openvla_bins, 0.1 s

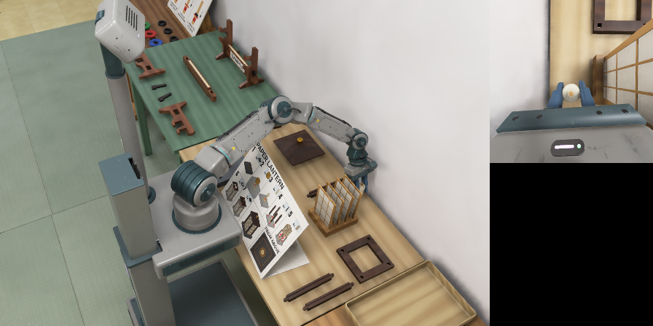R 456 107 1830, 19 88 43, -84 38 -39, 29. Base. Camera 1498, 2 -67 -74

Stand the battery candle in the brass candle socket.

119 114 136 131 116 121 44 128 128 128
